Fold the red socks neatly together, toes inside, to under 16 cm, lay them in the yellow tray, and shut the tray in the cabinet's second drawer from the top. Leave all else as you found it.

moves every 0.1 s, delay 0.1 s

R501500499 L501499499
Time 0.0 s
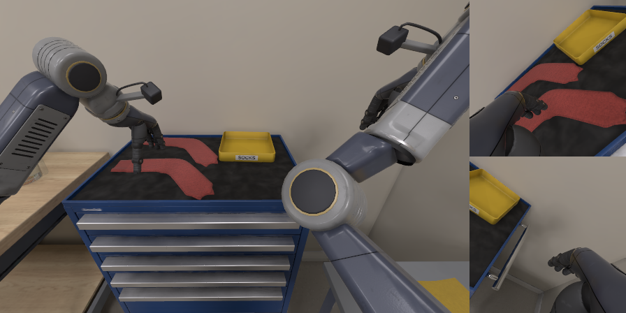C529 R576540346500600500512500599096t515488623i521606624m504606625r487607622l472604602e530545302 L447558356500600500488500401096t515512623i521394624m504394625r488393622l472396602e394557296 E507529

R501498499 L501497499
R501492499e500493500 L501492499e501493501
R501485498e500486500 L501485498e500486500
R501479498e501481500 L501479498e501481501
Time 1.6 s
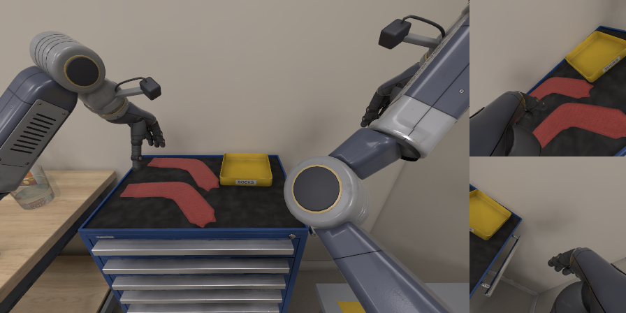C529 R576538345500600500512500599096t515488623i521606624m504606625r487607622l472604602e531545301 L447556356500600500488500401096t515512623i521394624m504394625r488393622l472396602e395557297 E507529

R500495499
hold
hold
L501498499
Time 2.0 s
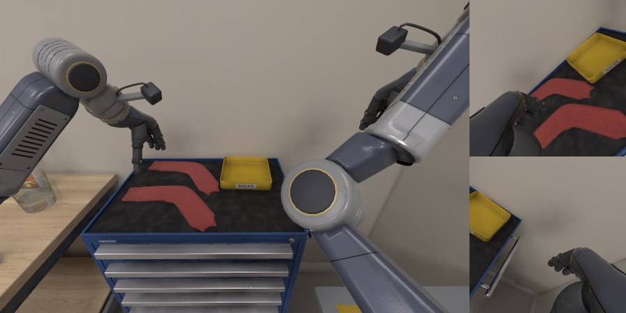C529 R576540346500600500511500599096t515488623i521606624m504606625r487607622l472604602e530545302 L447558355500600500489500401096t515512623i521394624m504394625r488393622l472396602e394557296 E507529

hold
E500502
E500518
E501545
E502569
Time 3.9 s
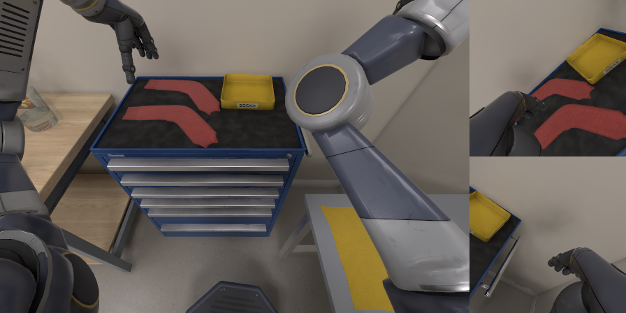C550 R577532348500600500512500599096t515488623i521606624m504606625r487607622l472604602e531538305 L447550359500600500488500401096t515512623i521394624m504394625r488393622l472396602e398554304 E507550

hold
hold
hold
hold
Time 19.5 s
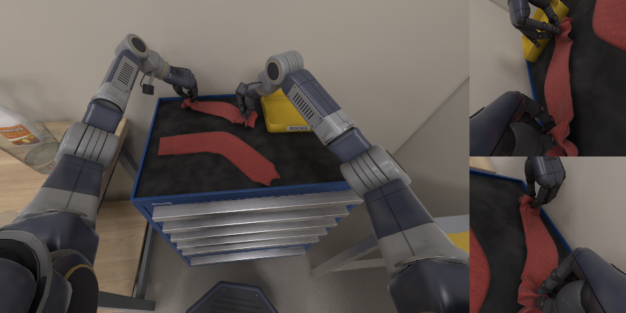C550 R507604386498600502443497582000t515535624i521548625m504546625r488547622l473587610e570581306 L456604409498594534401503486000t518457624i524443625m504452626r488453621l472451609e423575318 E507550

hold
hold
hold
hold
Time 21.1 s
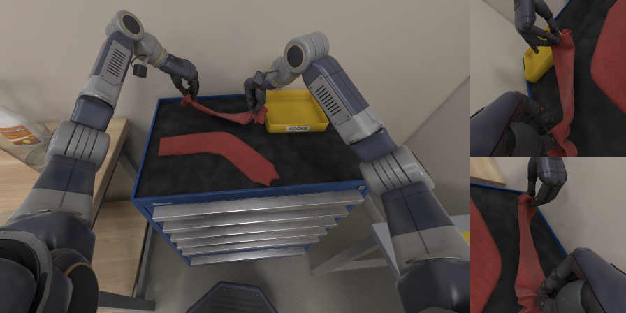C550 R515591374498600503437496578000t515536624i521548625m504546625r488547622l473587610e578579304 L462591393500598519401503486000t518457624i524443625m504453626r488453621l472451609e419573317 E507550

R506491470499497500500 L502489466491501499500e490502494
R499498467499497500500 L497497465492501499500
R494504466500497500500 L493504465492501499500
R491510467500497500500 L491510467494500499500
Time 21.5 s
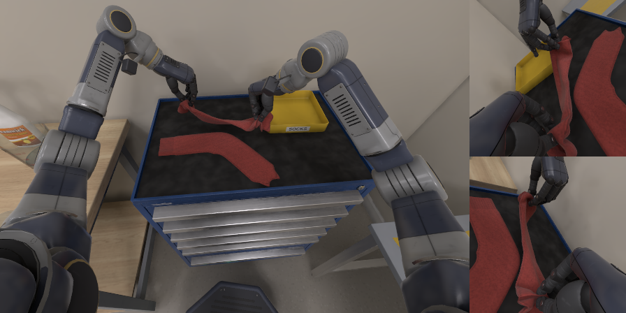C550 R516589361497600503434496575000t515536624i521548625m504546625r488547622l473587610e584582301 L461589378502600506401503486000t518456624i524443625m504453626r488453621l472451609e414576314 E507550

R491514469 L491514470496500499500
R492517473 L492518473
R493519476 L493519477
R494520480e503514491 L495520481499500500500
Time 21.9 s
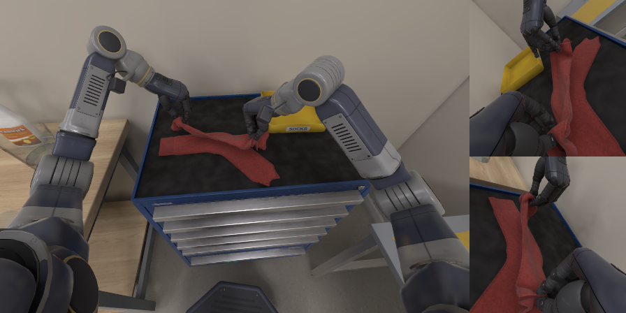C550 R512596349498600503432496574000t515536624i521548625m504546625r488547622l473587610e586589297 L458595366503600502401503486000t518456624i524443625m504453626r488453621l472451609e408586307 E507550

R496520485 L496520485
R497520488 L497520488
R498519491 L498519490
R499511494 L500511494
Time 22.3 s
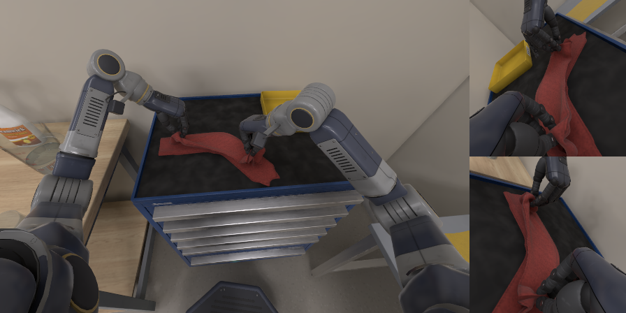C550 R510605343497600503432496574000t515536624i521548625m504546625r488547622l473587610e587596292 L456604360503600501401503486000t518456624i524443625m504453626r488453621l472451609e406595300 E507550

L500503498
R501500499
hold
hold
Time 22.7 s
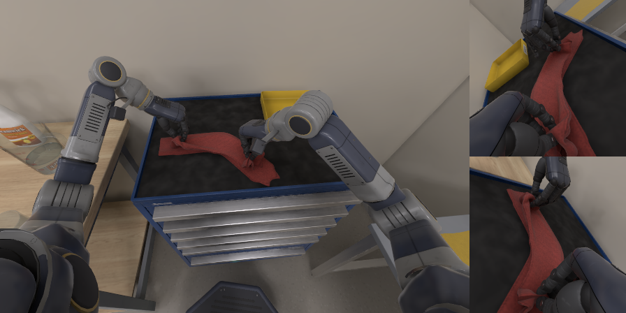C550 R510607342498600503432496574000t515536624i521548625m504546625r488547622l473587610e587598291 L456606359503600501401503486000t518456624i524443625m504453626r488453621l472451609e406597298 E507550

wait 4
R501501498t505540478m501489493 L499500498i496521491m502512493e497497500
R502502497t503529486i498487493m500497496r499505500l500497501 L498502498t501473485i496513494m501504496r499494501l499495501
R503502496t501507497i499507500m500512500r499515501l501490501 L497502499t499499497i498499499m500489499r500489501l498486501
R503499496t500490500i500519501m500525503r499518501l501487499 L498500498t498519501i502489500m500480500r500480501l500479500
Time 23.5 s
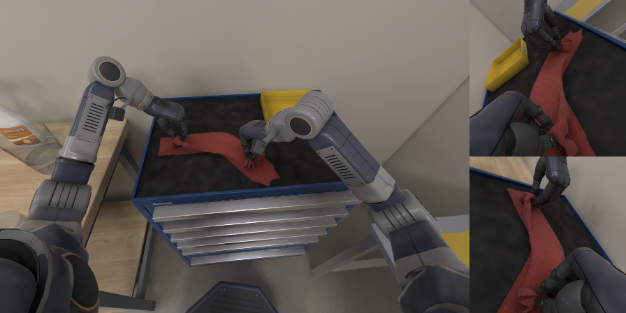C550 R510607342497600502432496574000t515536624i521548625m504546625r488548622l473587610e587599290 L455607359503600501401503486000t517456624i519442625m503452626r487452621l472450610e405597298 E507550

R503486497t500484501i500520500m501521501r500516500l501488499 L498486498t497523501i501489500m501483500l501484499
R501473499500499500500t500493502i500507500m500505500r501502499l499488499 L498473498t498512502i501499501m501494501r500496500l502498499
R491480505500493500500t500494501i500505500m500503499r501505499l499498500 L494477498503494497500t499508500i500497500m501494500r500495499l501496499
R482494513500487500500t500490500i500510500m500510500r500511500l500509499 L491488497507488495500t500503500r500496499
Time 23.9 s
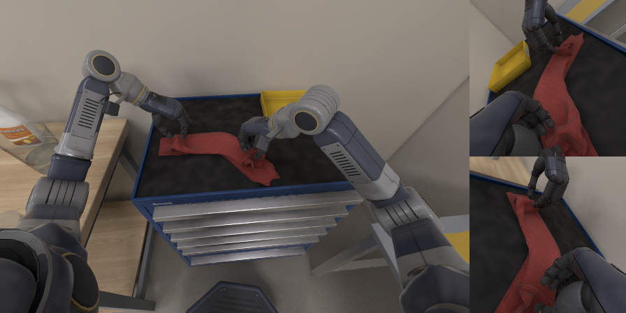C550 R511602341498600503432496573027t515526624i521567626m504568626r487565622l473571610e587596292 L454601359503600501401503486025t515474624i521432625m504434625r487434622l472432609e404594299 E507550

R477500518500484500500t500481500i500519500m500520500r500516500l499519499 L489494496508486494500t500505500i500495500m500494500r500493500l500493500
R477501518500484500500r500513500l500516499 L489495496508486494500t500502500l500497500
R478501518500484501500r500511500 L489495496509485494500t500502500i500498500l500498500
R480500516500485501500m500502500l501502500e484488512 L491495496508486494500
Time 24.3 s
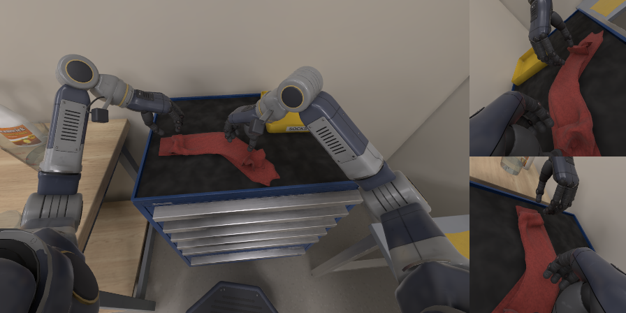C550 R502600348498600501417497556056t515512625i521582626m504583626r488579622l472586609e581591298 L450598358510599513406514468033t515477624i521430626m504429625r487429622l472427609e402601291 E507550

R488500509501491501500 L495496497505492496500
R496500502501497500500
R501500499
hold
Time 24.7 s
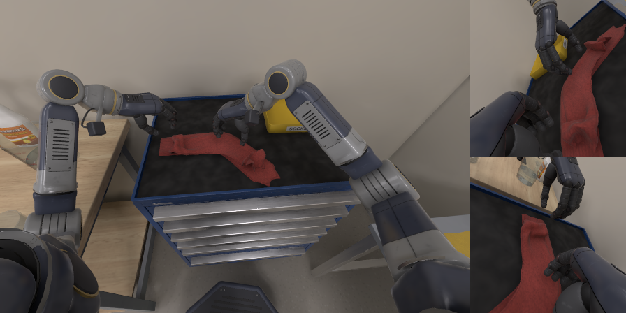C550 R496601353497600501410497544062t515508625i521585626m504585626r488586622l472588609e576588302 L447596358514596523413523457034t515478624i521429625m504429625r487428622l472426609e402606286 E507550

hold
hold
R501507498 L496498497503494498500m500499500r500499500l500499500
R502515498 L492496496507487495500t500501500i500499500e502515481
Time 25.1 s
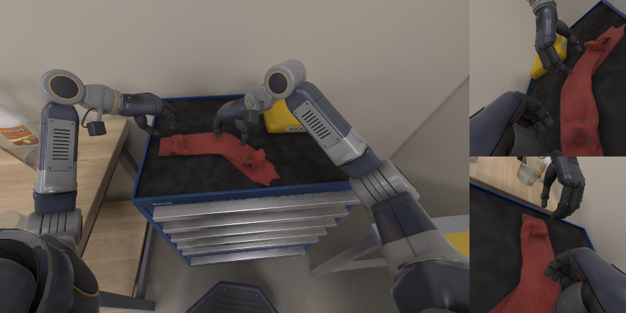C550 R496601353497600501410497544062t515508625i521585626m504585626r488586622l472588609e576588302 L447596358514596522412522457034t515478624i521429625m504429625r487428622l472426609e402606286 E507550

R502517498 L490495495509485494500
R501516498 L490495495509485494500i500499500m500499500r500499500l500499500
R501512498 L491495496508486494500
R502508499 L492495497507487494500
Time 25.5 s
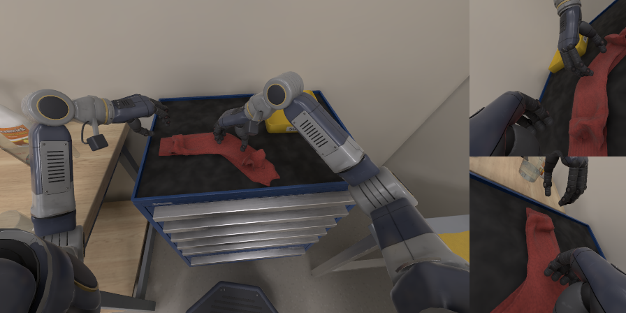C550 R496608353497600501410497544062t515508625i521585626m504585626r488586622l472588609e576592300 L443595357515592537425535444036t515479624i521428625m504428626r487427622l472425609e404614277 E507550

L495497498505492496500
L499498498502497499500
L500499499
hold
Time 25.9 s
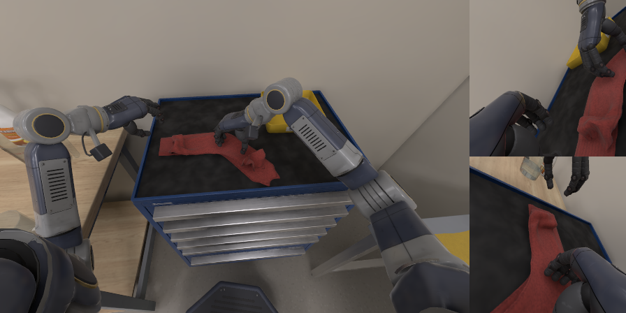C550 R497610353497600501410497544062t515508625i521585626m504585626r488586622l472588609e577593299 L440593357516588545435543438036t515479624i521427625m504427626r487427622l472425609e408619272 E507550

hold
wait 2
R500500499
R500501499
R501502499
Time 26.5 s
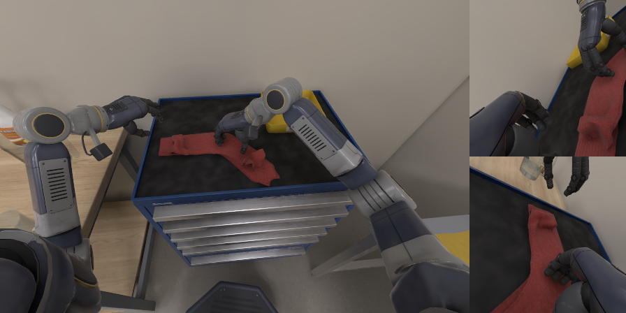C550 R496610353497600501410497544062t515508625i521585626m504585626r488586622l472588609e577593299 L440593357515588545435543437036t515479624i521427625m504427626r487427622l472425609e408618272 E507550

R501502499
hold
R501501499
R501502499t500505500i500496500m500495500r500495500l500495500
hold
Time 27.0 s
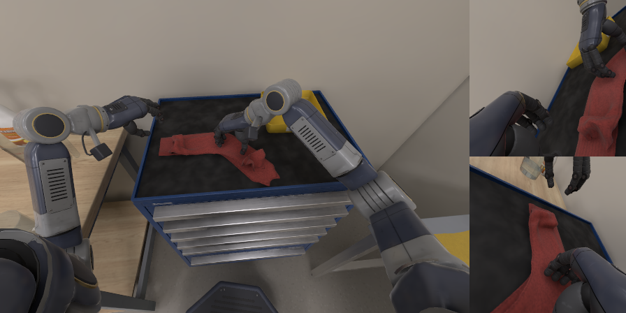C550 R496611353497600501410497544062t515508625i521585626m504585626r488586622l472587609e576594299 L440593357515588545435543437036t515479624i521427625m504427626r487427622l472425609e408618272 E507550

R501502499i500496500m500495500l500495500
Rt500505500i500495500m500494500r500495500l500495500
Ri500495500r500495500l500495500
R500503499t500505500i500495500m500494500r500495500l500495500
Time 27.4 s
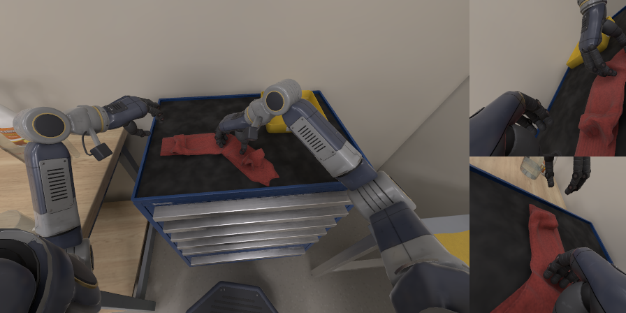C550 R496611353497600501410497544053t515511624i521579626m504578626r488579622l472580609e576594299 L440593357515588545435543437036t515479624i521427625m504427626r487427622l472425609e408618272 E507550

Rt500505500i500494500m500494500r500494500l500495500
Ri500494500m500494500r500494500l500495500
R501502498t500505500i500494500m500494500r500494500l500495500
Rt500506500i500494500m500494500r500494500l500495500
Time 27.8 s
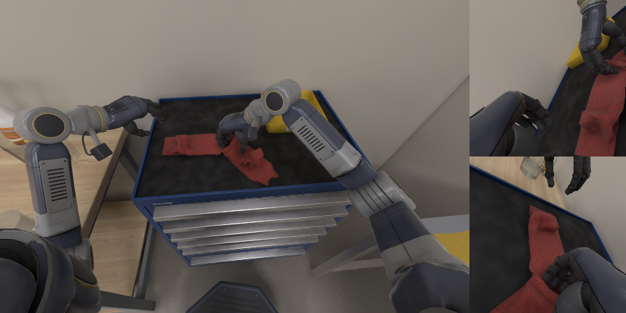C550 R496611353497600501410497544043t515513624i521572626m504571626r488572622l472573609e576594299 L440593357515588545435543437036t515479624i521427625m504427626r487427622l472425609e408619272 E507550

Ri500494500m500494500r500494500l500495500
R500503499t500506500i500494500m500494500r500494500l500495500
Rt500506500i500494500m500494500r500494500l500495500
Rt500507500i500494500m500494500r500494499l500495500
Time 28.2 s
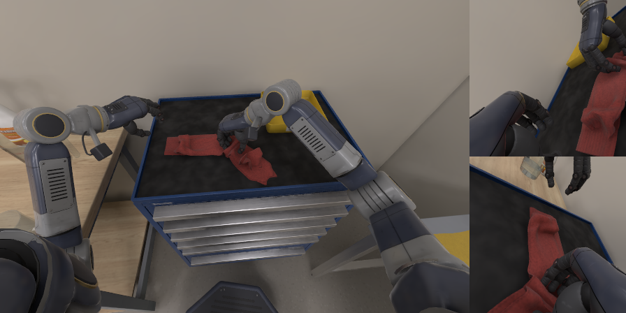C550 R496611353497600501410497544032t515517625i521565626m504564626r488564622l472567609e576594299 L440593357515588545435543437036t515479624i521427625m504427626r487427622l472425609e408619272 E507550

Rt500507500i500493500m500494500r500494499l500495500
Rt501507500i500493500m500494500r500494500l500495500
R501503499t501507500i500493500m500494500l500495500
Rt501508499i500493499m500494499r500495500l500494500
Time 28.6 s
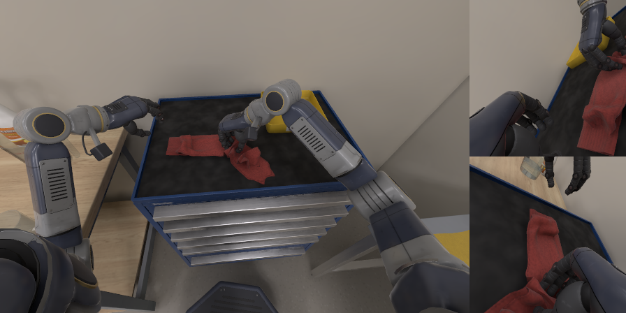C550 R496611353497600501410497544019t515523625i521557626m504557626r488557622l472561609e576594299 L440593357515588545435543437036t515479624i521427625m504427626r487427622l472425609e408618272 E507550

Rt500508500i500492499m500494500r500494500l501494500
Rt500508500i500493499m500494500l501494500
Rt500507500i500494499m500494500r500495500l501494500
Rt501512497i499494498m500496498r500495500l500494500
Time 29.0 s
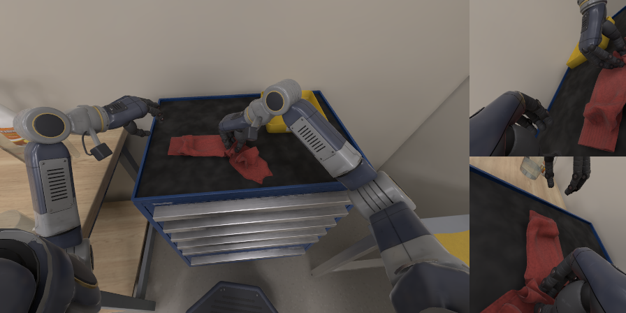C550 R496611353497600502410497544009t515528625i521551626m504551626r487551622l473554609e576594299 L440593357515588545435543437036t515479624i521427625m504427626r487427622l472425609e408618272 E507550

Rt503529489i498484493m501491495
Rt505543480i497478489m501488493
Rt506546476i497475486m501486492
R500503499
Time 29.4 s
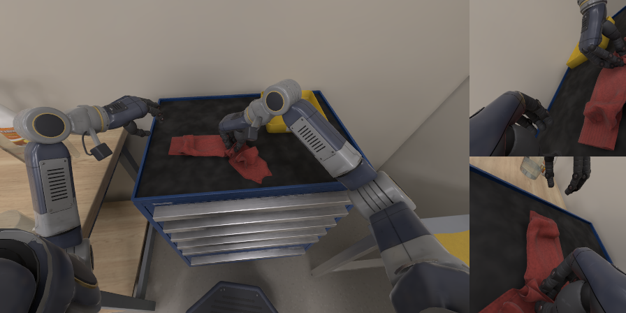C550 R496611353497600502410497544004t515531625i521549625m505550626r487548622l472549609e576594299 L440593357515588545435543437036t515479624i521427625m504427626r487427622l472425609e408618272 E507550

R499503499
R499503499
R499503499t506545476
hold
hold
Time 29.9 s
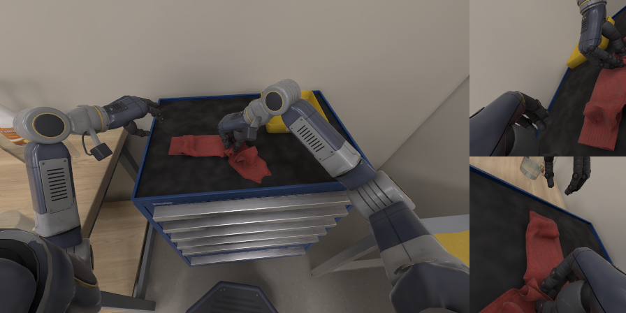C550 R496611353497600502410497544004t515531625i521550625m505550626r487548622l472548609e576594299 L440593357515588545435543437036t515479624i521427625m504427626r487427622l472425609e408618272 E507550

R500503499
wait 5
R500492499 L496498498504494497500t500501500i500499500r500499500
R501481499 L492496497507488495500m500499500l500499500
R504471500503497501500 L491495496508485494500
R508465500505494501500 L491495495509485494500t501501500i500499500
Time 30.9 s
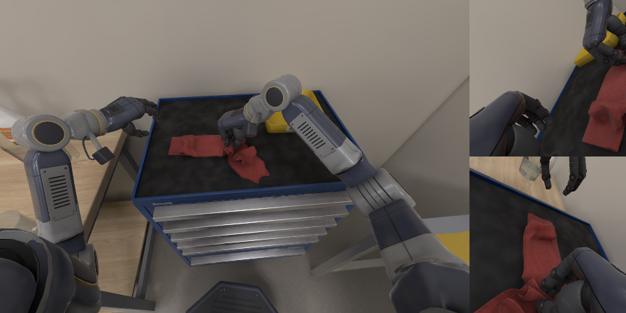C550 R496607353497600501410497544004t515532625i521550626m505550626r487548622l472548609e576592300 L438593357515585551443549434037t514479624i521427625m504427626r487426622l472424609e411622268 E507550

R513461502508492502500 L491495495509485494500
R517458504510489502500m501485492 L492495496508486494500t500501500m500499500r500499500l500499500
R520457506511488501500e510479504 L492496497508486494500t500501500
R520457506511487501500e510477504 L491496497508485494500t500501500i500499500
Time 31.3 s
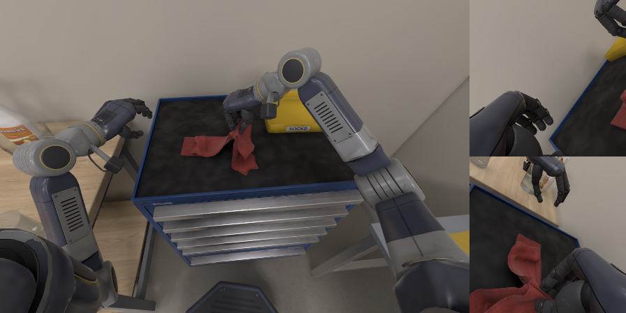C550 R501591355494599512406490532004t516532624i522550626m504550626r487548622l472548609e578585302 L434590356510576564463562431039t515480624i521426625m504426626r487426622l472424609e422629261 E507550

R521458506511487502500 L491496496508485494500t500501500
R523460507510488502500t505545476 L491495496508486494500t500501500m500499500r500499500l500499500
R525462508510489501500 L491495497509486494500
R527463509510489501500 L492496497509485495500t500501500i500499500
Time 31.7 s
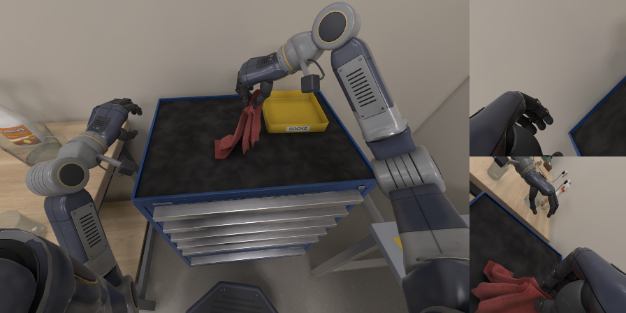C550 R510572359488596527402485511003t517532624i522551626m502550626r487547622l472548609e582576304 L429588356501568574485573433041t515481624i521425625m504425626r487425622l472423609e434633255 E507550

R527464509510489502500 L492496497508485495500
R526468508509490501500 L493496497507487495500
R516480505505494500500 L495498497505492496500
R505493501 L498499498
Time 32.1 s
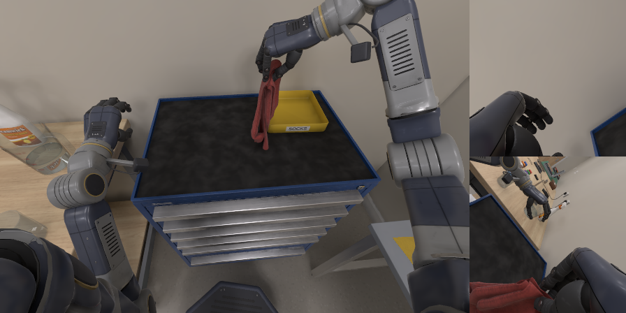C550 R521557364481591538402482493003t518533624i522552626m502550626r487547622l472548609e584568304 L425586355490559580505581442042t515482624i521424625m504425626r487424622l472422609e445635248 E507550

hold
hold
hold
hold
